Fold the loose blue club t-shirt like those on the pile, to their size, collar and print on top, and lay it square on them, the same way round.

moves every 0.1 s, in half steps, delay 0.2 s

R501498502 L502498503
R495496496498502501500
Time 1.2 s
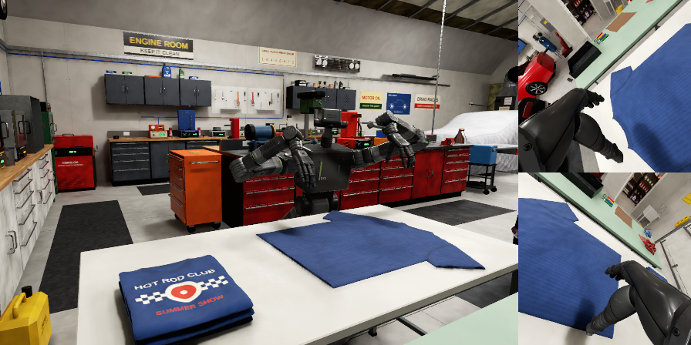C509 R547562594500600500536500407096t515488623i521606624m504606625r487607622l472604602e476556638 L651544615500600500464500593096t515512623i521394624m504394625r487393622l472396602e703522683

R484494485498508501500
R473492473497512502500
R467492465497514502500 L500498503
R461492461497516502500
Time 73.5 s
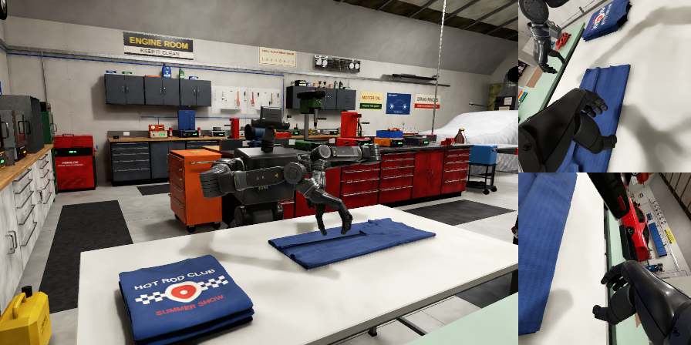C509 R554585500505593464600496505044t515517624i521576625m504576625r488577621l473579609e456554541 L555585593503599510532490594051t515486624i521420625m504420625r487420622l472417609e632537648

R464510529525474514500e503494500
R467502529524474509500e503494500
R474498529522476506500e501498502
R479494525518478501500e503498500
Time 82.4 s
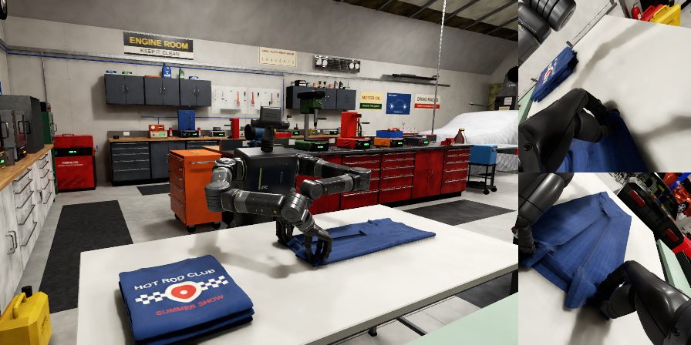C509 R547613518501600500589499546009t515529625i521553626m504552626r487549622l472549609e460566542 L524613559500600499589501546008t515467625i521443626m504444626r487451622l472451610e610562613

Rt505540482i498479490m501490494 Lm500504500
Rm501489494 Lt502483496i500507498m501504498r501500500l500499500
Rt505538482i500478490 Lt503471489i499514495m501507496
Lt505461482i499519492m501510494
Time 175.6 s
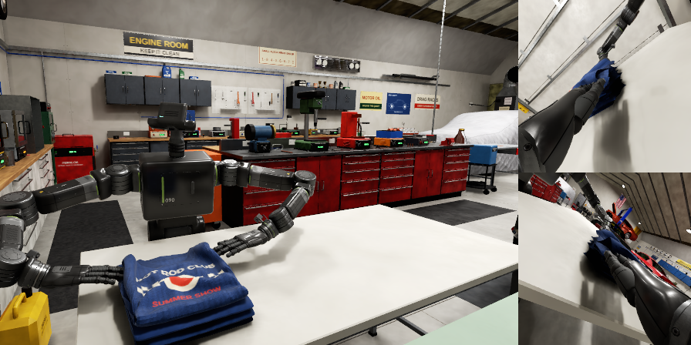C509 R388616456543589516583454531030t555604574i527644597m504654602r482645598l460622585e308567500 L477615504462589474573546550028t555396575i526359600m504347602r482355598l460377585e545564594

hold
hold
hold
hold
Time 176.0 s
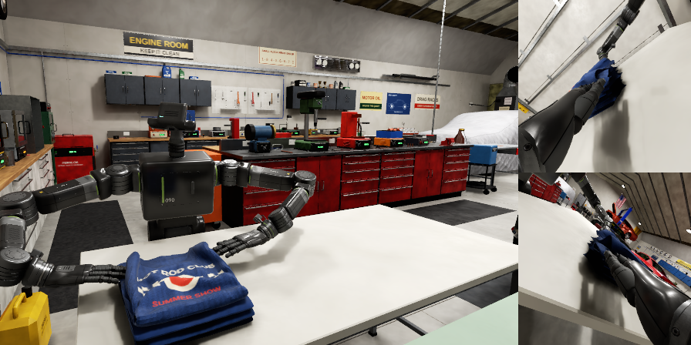C509 R389616456543589516583454531030t555604574i527644597m504654602r482645598l460622585e308567500 L477614503462589474573546550028t555396575i526359600m504347602r482355598l460377585e545564594

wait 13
R501498502
hold
hold
R501500502 L500502503
R501502502 L500506503
R502504503 L498508501
R502504503
R504502505 L498502501i501497496
R505500504 L498502501i501497495
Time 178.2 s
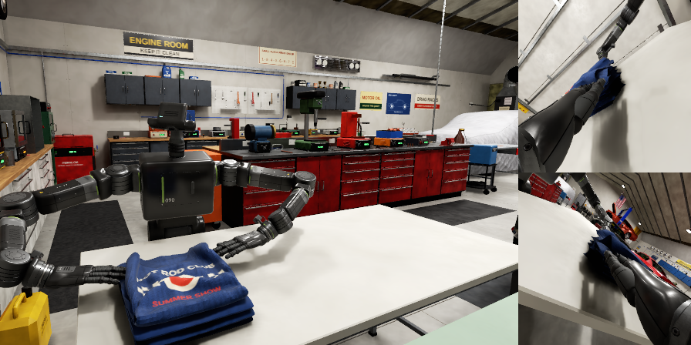C509 R389617456543589516583454531030t555604574i527644597m504654602r482645597l460622585e309568500 L476616503462589474573546550029t555396575i526359600m504347602r482355597l460377585e545565594

R505498504 L497500500i501496494
R506498505 L497500500i501496494m501499500
R506500505 L496500498i501496493
R508500507r500499500 L494500499i501497494
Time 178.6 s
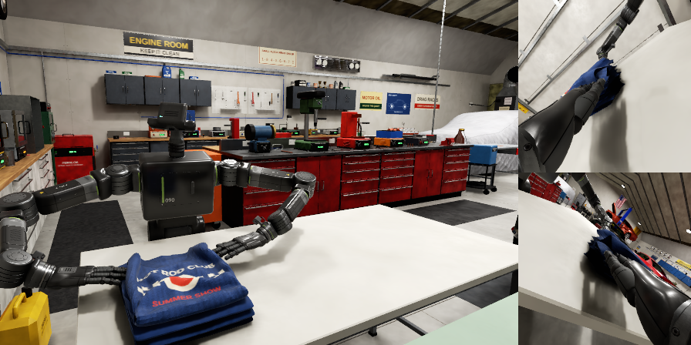C509 R390618457544589516583454531030t555604574i527644597m504654602r482645597l460622585e309568499 L476616503462589474573546550029t555396575i526357598m504347602r482355597l460377585e545565593

R508498507m500499501 L494498499i501497494
R509498506 L494498499i500498497m500501500
R509498506r500501500 L492498499i500499498
R512498509 L492498499
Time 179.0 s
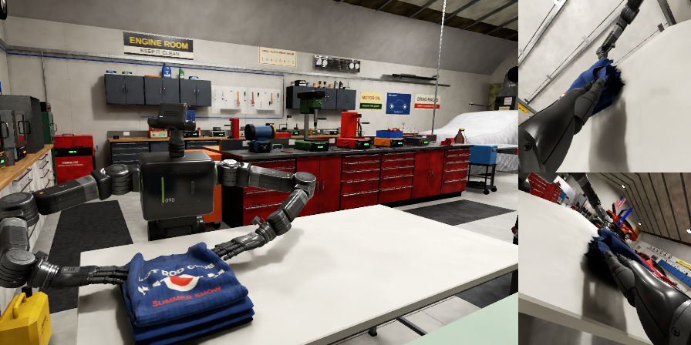C509 R392618458543589516583454531030t555604574i527644597m504654602r482644598l460622585e309568499 L475616502462589474573546550031t555396575i527356596m505346602r482355597l460377585e545565592

R509498506 L494498499i500499498m500498497
Rr500500499 Li500499498m500500499
R501498502r500501498 Li500499498m500500498
Lm500499497
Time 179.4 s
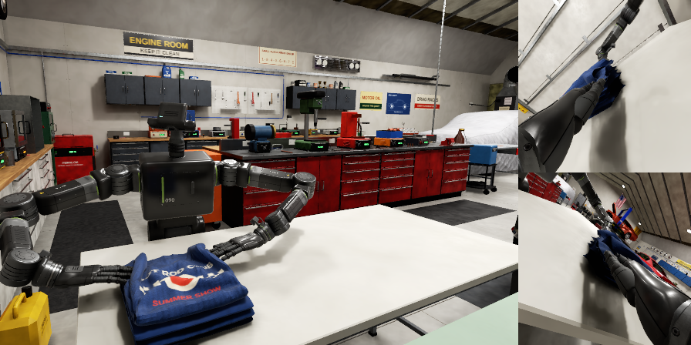C509 R394618458543589516583454531029t555604574i527644597m504653602r482645597l460622585e309569499 L474616502462589474573546550028t555396575i526357598m504349605r482355597l460377585e544565591

Rr500501498 Lm500494491
Rm499500500 Lm500494490
Rr500502496 Lm500494489
Rm500501500 Li501497496m500498496
